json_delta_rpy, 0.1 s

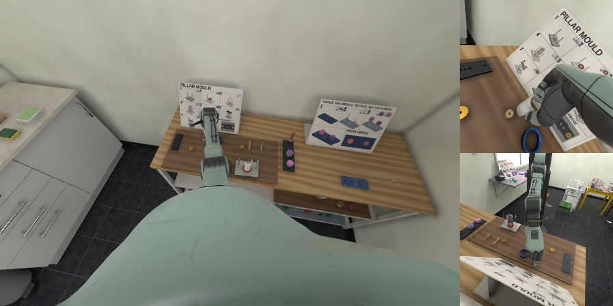R 815 13 106, 0 0 -100, 99 12 0, 34, tips 19 19 148, 20 93 150, 8 52 90, -14 48 80. Camera 97 -13 943, 51 -10 -86, -19 -98 0

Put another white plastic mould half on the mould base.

{"arm": {"position": {"x": 0.5, "y": 0.2, "z": -1.6}}}
